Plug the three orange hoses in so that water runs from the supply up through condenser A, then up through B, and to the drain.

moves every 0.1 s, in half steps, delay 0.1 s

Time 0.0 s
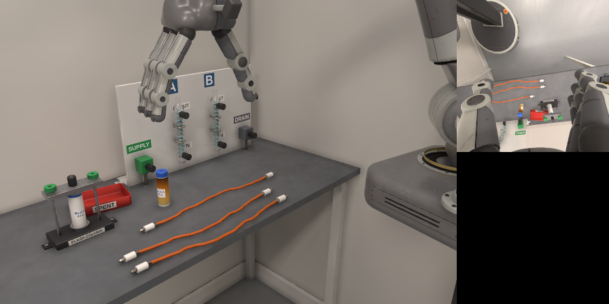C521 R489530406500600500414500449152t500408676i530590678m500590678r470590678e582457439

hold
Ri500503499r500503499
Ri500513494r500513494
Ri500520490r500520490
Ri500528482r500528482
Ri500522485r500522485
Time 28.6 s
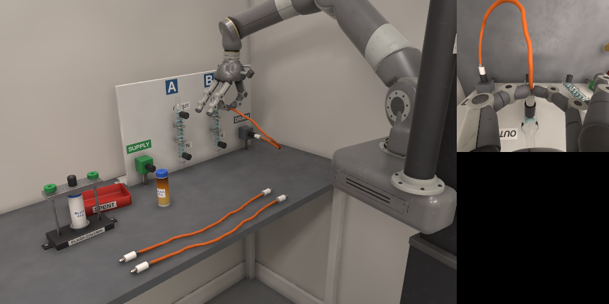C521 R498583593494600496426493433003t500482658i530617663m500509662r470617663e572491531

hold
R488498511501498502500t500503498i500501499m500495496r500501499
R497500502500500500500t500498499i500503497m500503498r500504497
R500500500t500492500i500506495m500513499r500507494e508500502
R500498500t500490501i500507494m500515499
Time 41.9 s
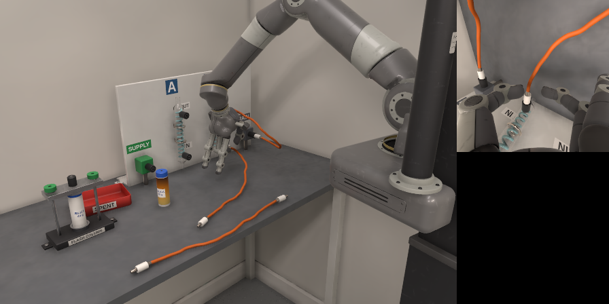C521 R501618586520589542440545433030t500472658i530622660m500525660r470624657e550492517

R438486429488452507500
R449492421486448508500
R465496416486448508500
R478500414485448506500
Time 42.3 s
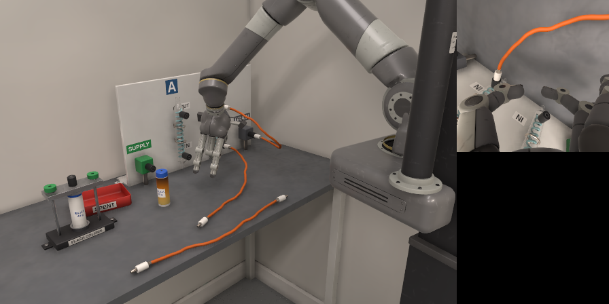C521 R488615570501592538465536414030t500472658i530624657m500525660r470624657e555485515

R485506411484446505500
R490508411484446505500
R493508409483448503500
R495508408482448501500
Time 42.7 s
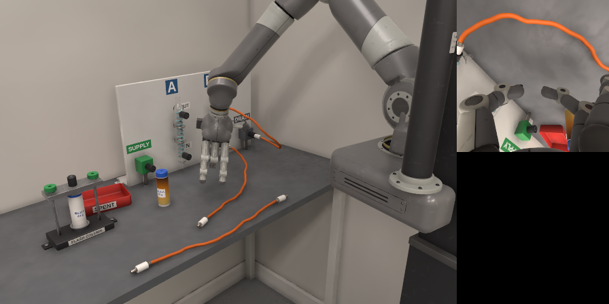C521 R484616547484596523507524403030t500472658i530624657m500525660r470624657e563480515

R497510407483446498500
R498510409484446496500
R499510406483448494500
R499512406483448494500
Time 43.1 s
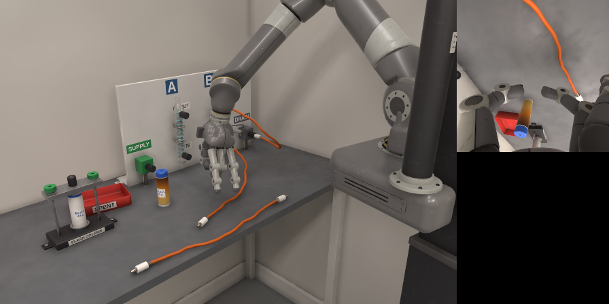C521 R483617526480598504546513412030t500472658i530624657m500525660r470624657e568482521

R498512404484448493500
R498510404486448492500
R496512405487448489500
R496516410489450488500
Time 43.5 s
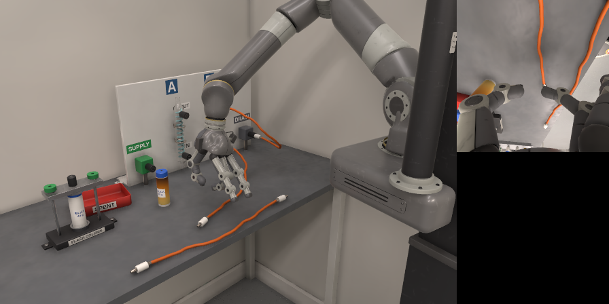C521 R482620504488598487578501437030t500472658i530624657m500525660r470624657e567489527

R497524435493464492500
R499532466495480496500
R501530486
R501522497
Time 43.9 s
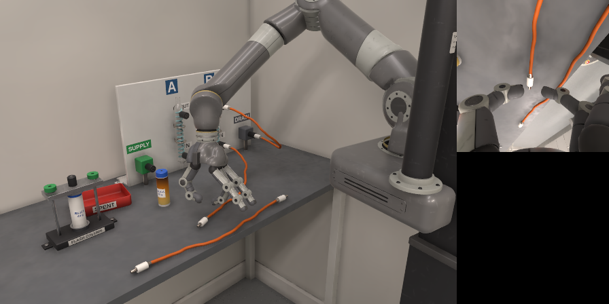C521 R482626492498598480590493458030t500472658i530624657m500525660r470624657e559497528

R500512500
hold
R499502503
hold
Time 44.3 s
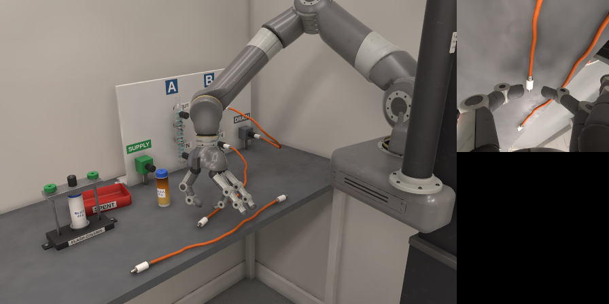C521 R482628492498598480590493457030t500472658i530624657m500525660r470624657e557499529

R500500500
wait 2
R500520500
R498538501502502499500t500505500m500496501
R498540501502504499500t500506500e485526506
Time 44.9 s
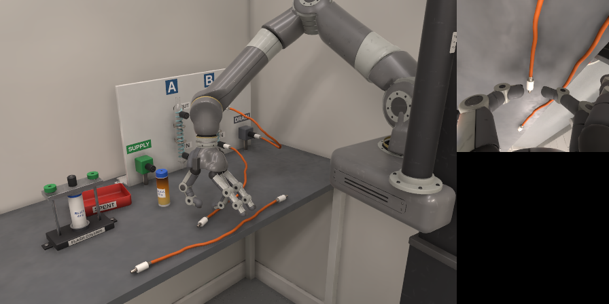C521 R482630492498598480590493457030t500472658i530624657m500525660r470624657e557500529

R500532500m500495500e491524508
R501528502t500504500m500495500e490518503
R500524500m500495500
R500516500t500503500m500495500
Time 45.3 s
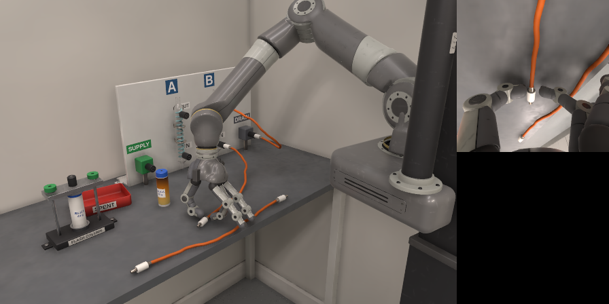C521 R482638492498598480589493456020t500477658i530624657m500520660r470624657e554505530

Rm500495500
Rt500502501m500495500
Rt500503501m500495500
Rt500503501m500495500
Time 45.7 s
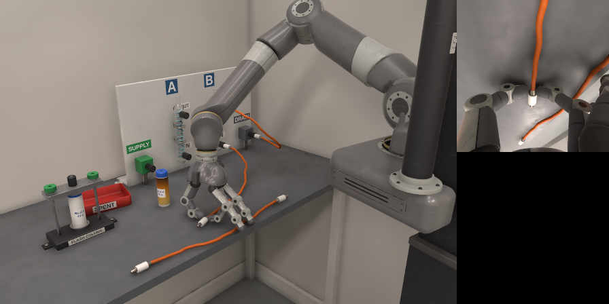C521 R481639492497598481590494456012t500480657i530624657m500515660r470624657e553506530

Rt500503501m500495500
R503504498t500500501m500499500
R503498498t500506497i500497503m500488493r500497503
R503486501499502498500t500514492i500495505m500477484r500495505
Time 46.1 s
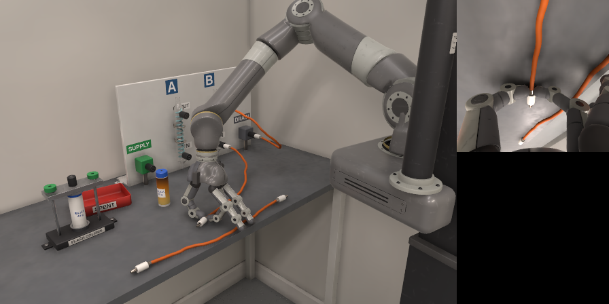C521 R481639492497598481590494456006t500482657i530624657m500511661r470624657e553506530

R500460512500508500500t500517490i500493506m500473481r500493506
R499438526500516500500t500514493i500492506m500478486r500492506
R500422544499528498500t500510495i500492506m500483490r500492506
R499414558499538498500i500492506m500484490r500492506
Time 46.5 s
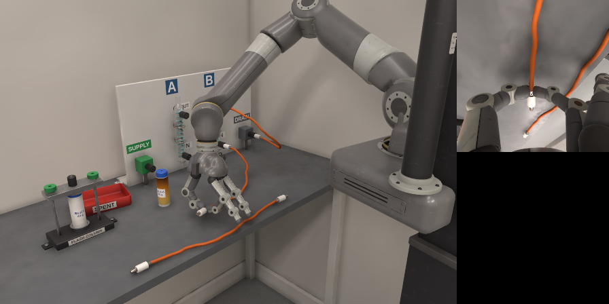C521 R481633494496598481587494452002t500483657i530619662m500509660r470619662e557501530

R500416564502548499500t500512494i500492505m500480487r500492505
R499426566502552499500t500514493i500492505m500477485r500492505
R498438561501554497500t500516491i500492505m500474482r500492505
R497446559501556497500t500518489i500492505m500472479r500492505
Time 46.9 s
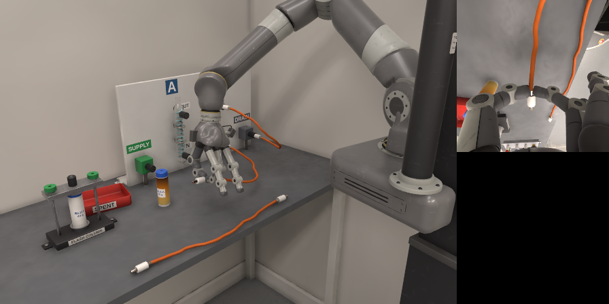C521 R481613509491598484564494423002t500484657i530608669m500509660r470608669e568489527

R497452559501556497500t500519488i500492505m500469476r500492505
R498456557501554497500t500519488r500493503
R497460555501554497500t500518489m500471478
R498462552501556497500t500516491i500499500m500474482
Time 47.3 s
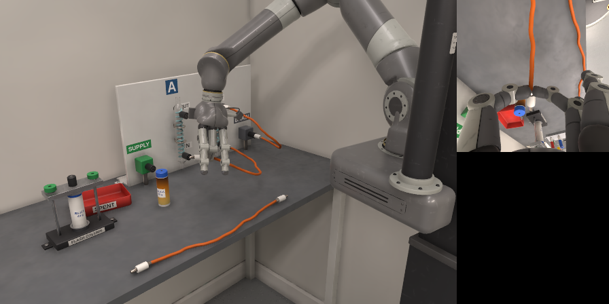C521 R480602522487599489525493404000t500485657i530600675m500508660r470599675e573481522

R498464552501556497500t500514493i500502499m500477485r500501500
R499464554501554497500t500512494i500503498m500480487r500504498
R498464552501554497500t500510495i500504497m500483490r500506497
R498464552501554497500t500508496i500506496m500486492r500507496
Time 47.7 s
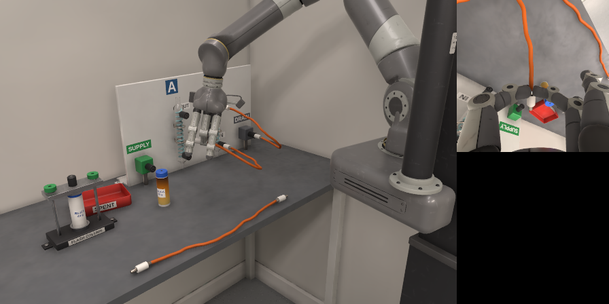C521 R480593534485599495482493402001t500485658i530600674m500509661r470599675e574477518

R498464552501556497500t500505497i500508495m500489494r500508495
R494464554499554498500t500504498i500509495m500493496r500509495
R489468557499550498500i500509495m500492496r500509495
R483474558499542498500i500507496m500491495r500507496
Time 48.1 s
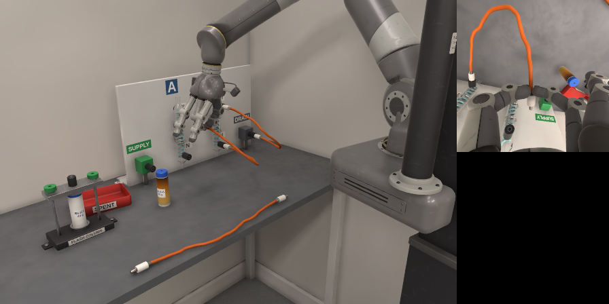C521 R479586544486599501447493416002t500484658i530606670m500509662r470606670e572475514

R478486545499524498500t500506497m500490494
R478496529502508499500
R483500519t500507496i500502499m500488493
R488500511i500501499m500487493r500499501
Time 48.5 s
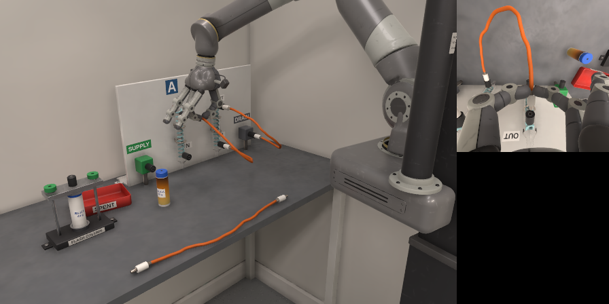C521 R475582556488599503427493432003t500484659i530615665m500510662r470614666e567478516

R495500507t500508496m500487492r500497502
R498500504i500498501m500486492r500496503
Rt500509495i500499500m500486491
Rm500485491r500496503
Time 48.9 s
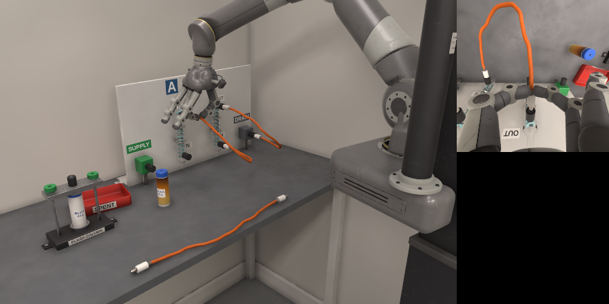C521 R473582558488599504427494432002t500484658i530612667m500509662r470612667e566480517

Rt500510495i500502499m500484490
Ri500503498r500497502
Rt500510494i500503498m500483489
Rt500510494i500501499
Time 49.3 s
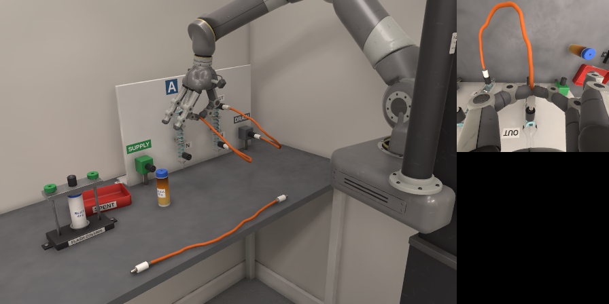C521 R473582558488599504427494432002t500484658i530608670m500509662r470608670e566480517

Rr500498501
Ri500501499r500498501
R498500501497500499500
R492500509489504493500i500503498r500497502
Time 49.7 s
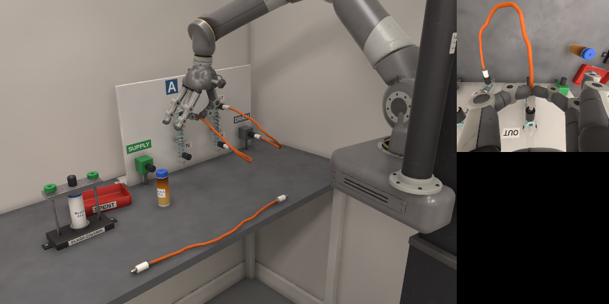C521 R473582558488599504427494432002t500484658i530604673m500509661r470605672e566480517

R484502516483508487500
R483508515488506491500
R491510508r500499500
R496506505r500500499
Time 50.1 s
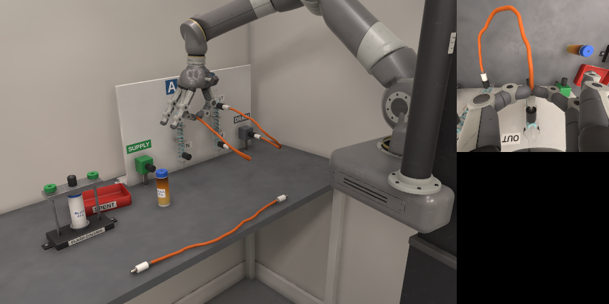C521 R470583561494600495424492435002t500484658i530604673m500509661r470603673e560487520

R495506507
R494506506r500497501
R496500505r500494503
R498494504
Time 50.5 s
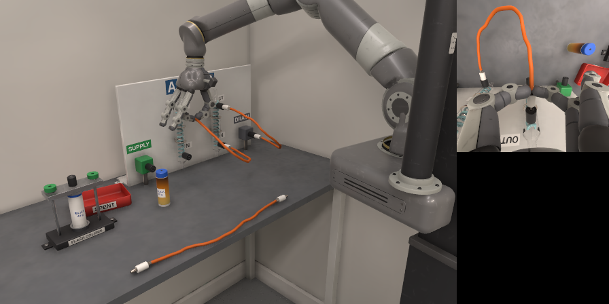C521 R469584562494600495424492435002t500484658i530604673m500509661r470601673e558489521

R496496505t500511494m500481488r500495502
R496498505t500513492m500478485
Rt500515491m500475483
Rt500517489m500473480
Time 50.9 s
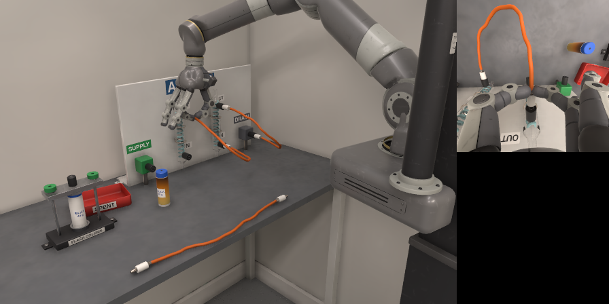C521 R469583562494600495424492436001t500484658i530604673m500509661r470595676e558490521

Rt500518489m500472479
Rt500518488i500504497m500471478r500501500
Rt500519488
Ri500505497m500470477
R498498504t500519487m500470476
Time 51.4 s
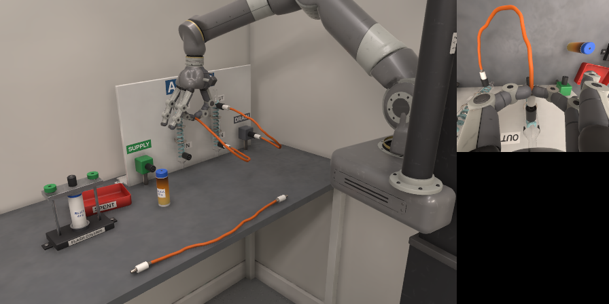C521 R469583562494600495424492436000t500485658i530604673m500508661r470596676e558490521

R497498506499498498500
R495496507495496496500t500520487i500503498m500468475
R492496509
R488498511t500519488m500470477r500499500
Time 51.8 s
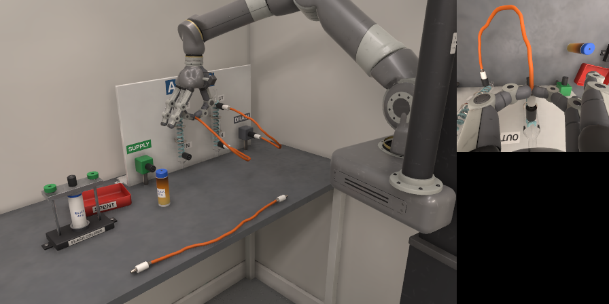C521 R469583562495600494424493435000t500485658i530608670m500508661r470596676e556491522

R487496514
R485496518
R481496523
R481496523
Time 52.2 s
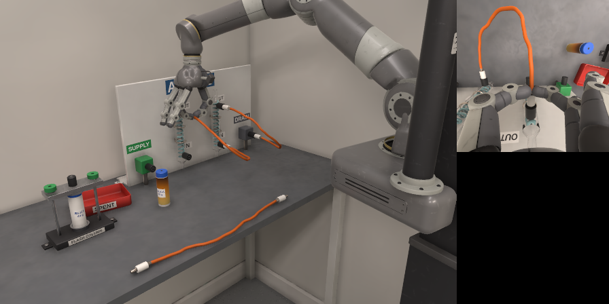C521 R468583563497600492425492435000t500485658i530608671m500508661r470595676e554494522

Rt500520487m500469476r500501500
Rt500521486m500469475
Rm500468474
hold
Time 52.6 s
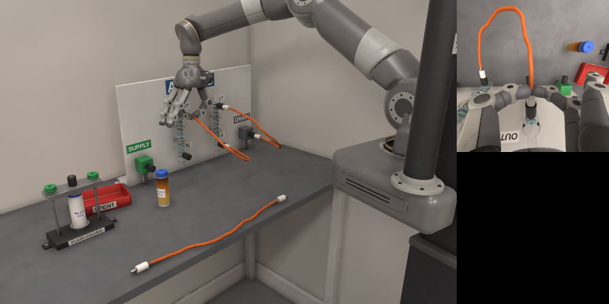C521 R467583564497600492424492435000t500485659i530608671m500508662r470596676e553495523

hold
Ri500500499r500499500
Ri500501499
R492496509501500502500t500514490i500505496m500478482r500507496
R499500503500500500500t500500497i500515489m500500494r500517491
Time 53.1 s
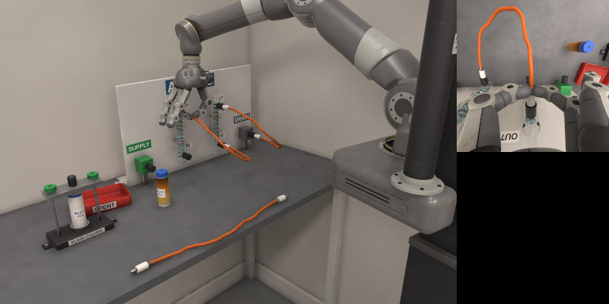C521 R467583564497600492424492435000t500485659i530605672m500508662r470595676e553495523

R500500500t500489501i500514490m500516498r500526484
R500498500t500487500i500520484m500518499r500519487
R505490493t500487500i500514489m500517500r500514489
R514484485t500493500m500508501r500507494
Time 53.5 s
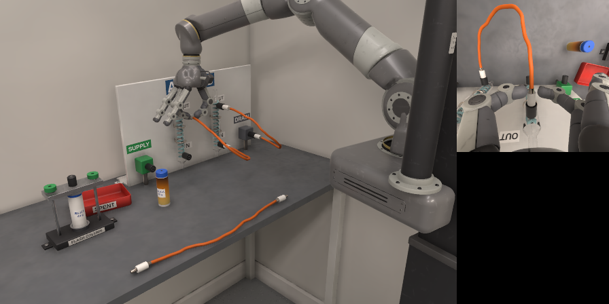C521 R467583564496600492424492435017t500478658i530616665m500518659r470618663e554494523

R528478477498504501500t500498499i500503497m500502500e535464493
R541476467501510502500i500501499m500499500e549450488
R557488455503524501500t500501500
R570504445504538502500m500499500
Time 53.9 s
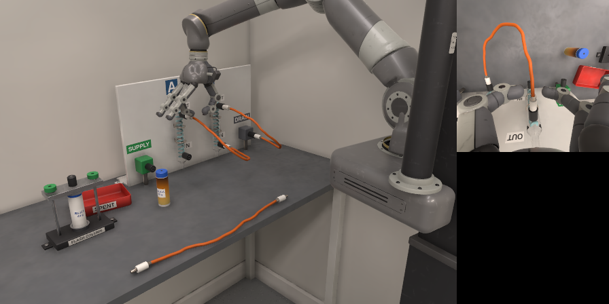C521 R473579559496600492422492438031t500472657i530625657m500526660r470625657e561486520

R577514441505548504500
R583518440506552503500
R585518439505552501500
R582520438504552500500
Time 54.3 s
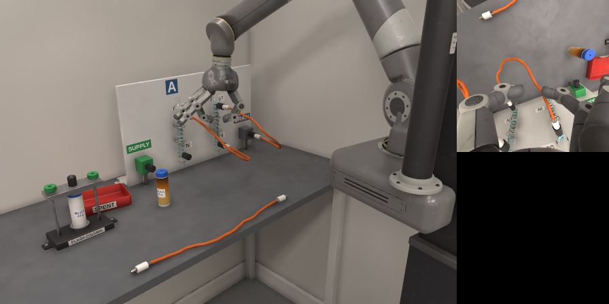C521 R492582545491600501404491473030t500472658i530625657m500526660r470625657e575469508

R580524439506552499500
R580526442506552499500
R576532444505552497500
R574538448507552496500
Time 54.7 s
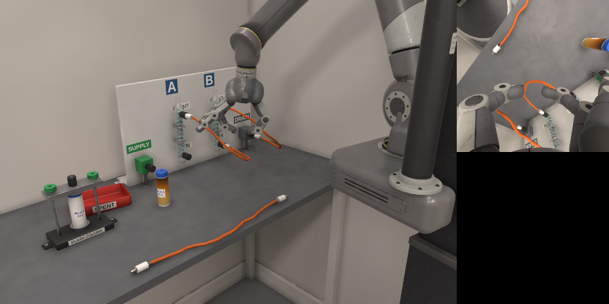C521 R507587533492599508401491508030t500472658i530625657m500525660r470625657e583459491

R568550454507552496500
R564562458507552496500
R554574466506550494500
R545584474504548495500
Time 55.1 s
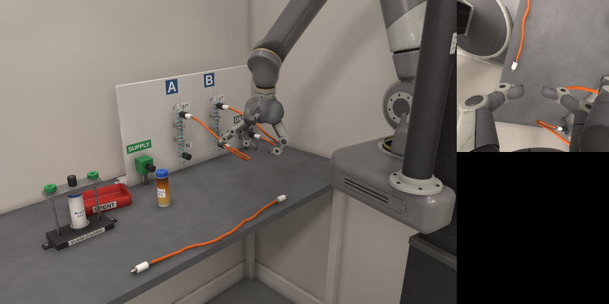C521 R523598523499599515412492546030t500472658i530625657m500525660r470625657e583456482

R538590482504544495500
R533592485504540495500
R523578489502528496500
R513558495503516498500
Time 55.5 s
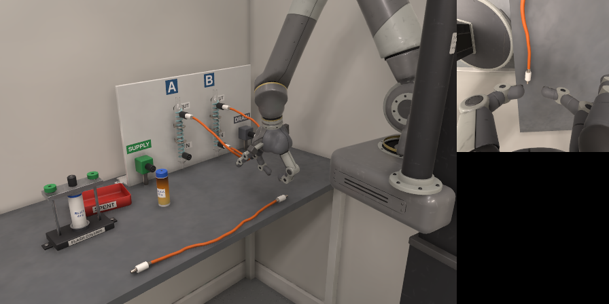C521 R533620518509598517434493574030t500472658i530625657m500525660r470625657e569462488

R506538499
R502524499
R500512500
R498506501
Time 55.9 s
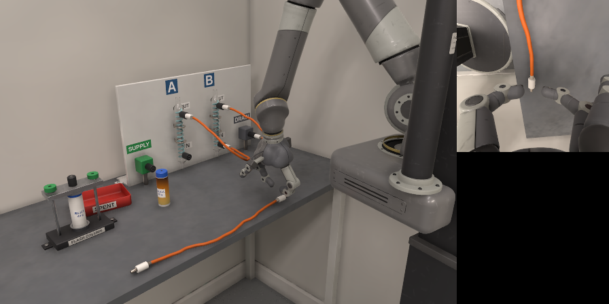C521 R534628518510598518437493577030t500472658i530625657m500525660r470625657e559467490

hold
R500500500
hold
hold
R500520500498498501500
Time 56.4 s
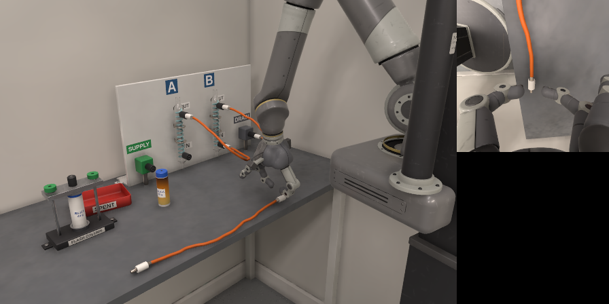C521 R534628518510598518437492577030t500472658i530625657m500525660r470625657e558468490

R498538501t500504500m500496500
R497540502500498500500m500495500
R497534499500498500500t500504500
R501528497t500503500m500495500
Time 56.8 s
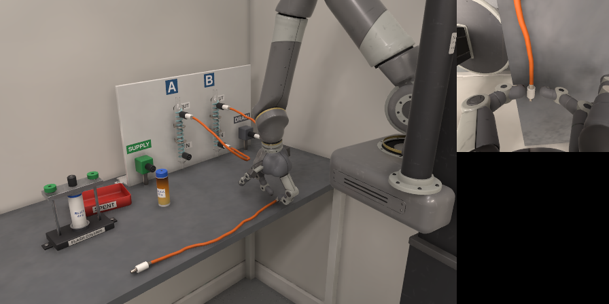C521 R534635518510598517436493576023t500475658i530625657m500522660r470625657e552472492

R503524501t500503500m500495500
R500514500t500503500m500495500
Rm500495500
Rt500502501m500495500
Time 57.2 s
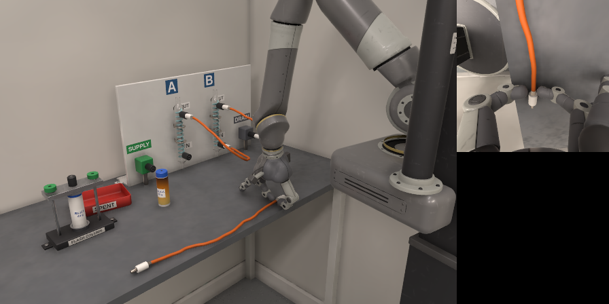C521 R534639517510598517436493576016t500478656i530625657m500517660r470625657e548476492

Rt500502501m500495500
Rt500503501m500495500
Rt500503501m500495500
Rt500503501m500495500
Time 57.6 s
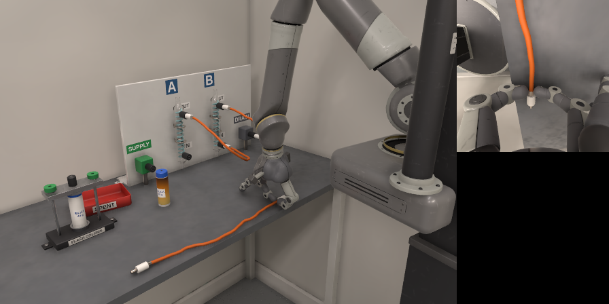C521 R534639517510598517436493576008t500480656i530625657m500511660r470625657e548476492

Rt500504501m500500501
Rt500504499i500498502m500493496r500498501
Rt500511495i500493506m500481488r500494505
Rt500517490m500471479r500493506
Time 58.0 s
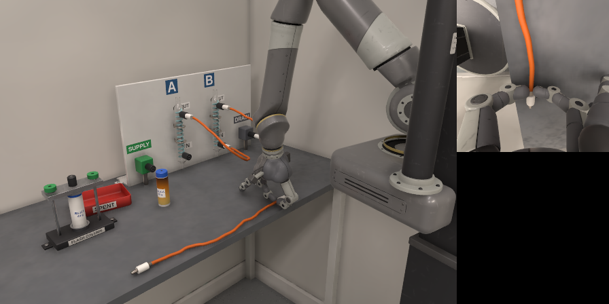C521 R534639517510598517436493576005t500482657i530625657m500510660r470624657e548476492

Rt500518490i500492506m500470478r500492506
Rt500518490i500492506r500492506
Ri500492506r500492506
Rt500518490i500492506m500471478r500492505
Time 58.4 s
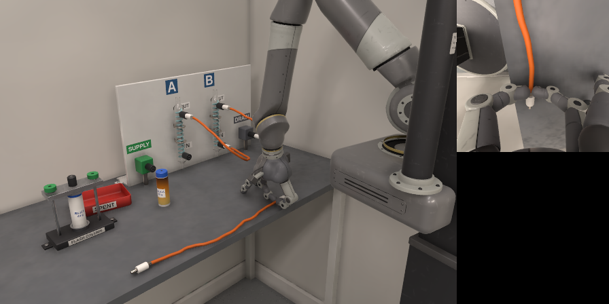C521 R534639518510598517436493576001t500483656i530617663m500508659r470614665e548476492

Ri500492505r500492505
Rt500518490i500492505r500492505
R502498499i500492505r500492505
R500488500t500519490i500492505r500492505
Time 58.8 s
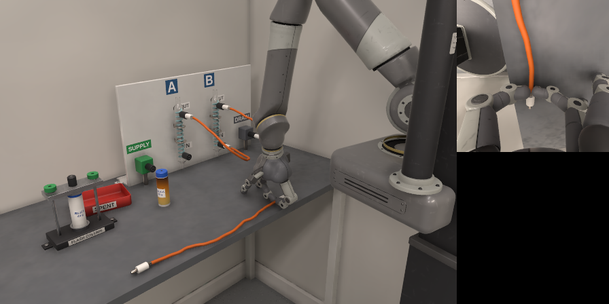C521 R533639518509598518436492576001t500484656i530614665m500508660r470605671e547476491

R489474502495490496500i500492505m500470477r500493504
R473464506494478494500t500517491i500492505m500472480r500495502
R454462513491464492500t500515492i500492505m500474482r500497501
R438464513489454488500t500517490i500492504m500471479r500498501
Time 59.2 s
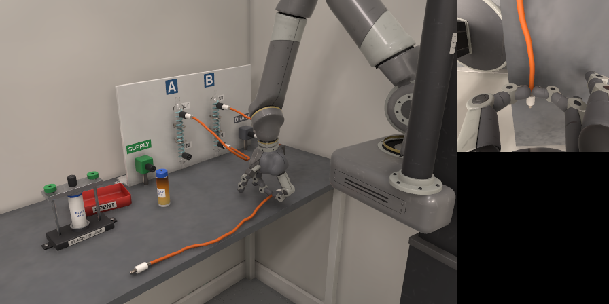C521 R529633519510598516427496568001t500484657i530605671m500508661r470597676e554473494

R432466514488450486500t500519488i500492504m500468475r500498501
R430468515486448485500
R425472518491446484500i500496502
R420480518493448483500e474534527
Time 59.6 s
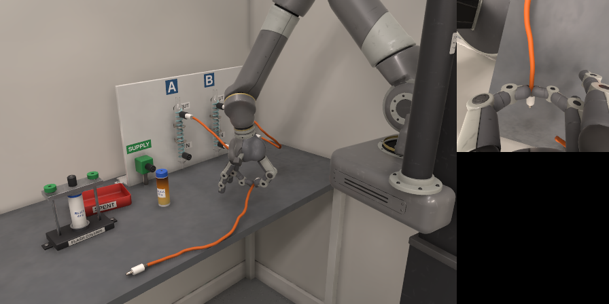C521 R514625522515598512407510535001t500484657i530596676m500508661r470595676e558474503

R412490523494450482500
R404500530495450484500
R400514535498454485500
R402524538500458488500
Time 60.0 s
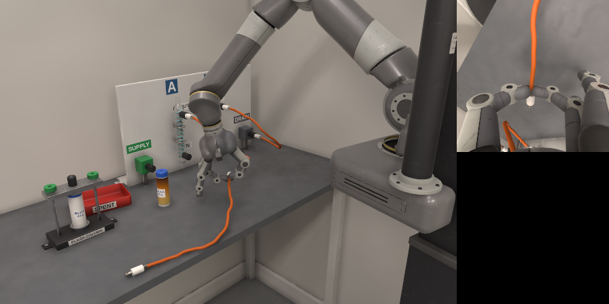C521 R494624528523596515403524497001t500484657i530595676m500508661r470595677e549485508

R413518546502456487500
R427502554505452485500
R448482553505448485500
R473468553507448484500
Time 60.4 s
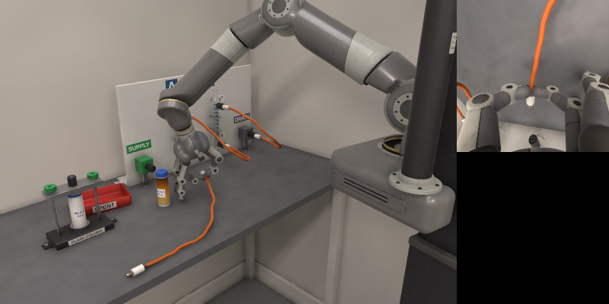C521 R476626539527593524413535464001t500484657i530595676m500508661r470595677e535500508

R486466559508452486500
R491472563508460491500
R494488554506476494500
R497500539503490498500
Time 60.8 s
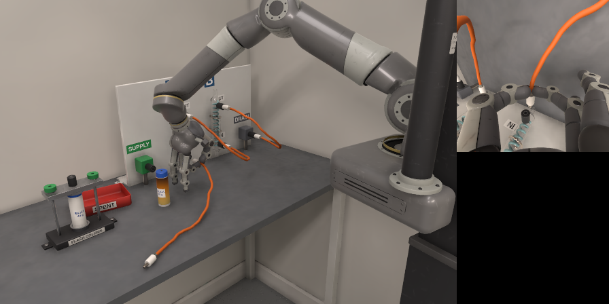C521 R473620550526589536432544442001t500484657i530595676m500508661r470595677e533501507

R499506526t500517490i500499500m500471479r500498500
R499504519t500514492i500495502m500476483r500496502
R500502512t500511495i500494502m500480488r500494502
R500502504t500509496i500497501m500484490r500497501
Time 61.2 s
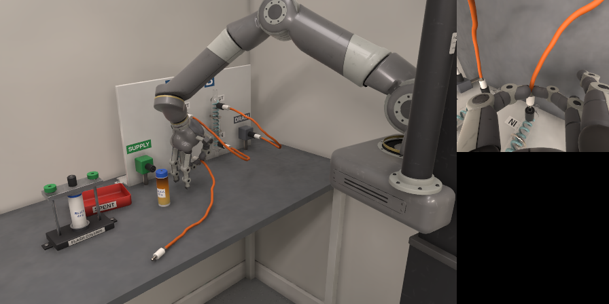C521 R472620557525589539435545439001t500484657i530592677m500508661r470592677e533503508

Rt500507496i500503499m500487492r500503499
R500500500t500508496i500507497m500486491r500507497
Rt500509495i500508497m500485490r500508497
hold
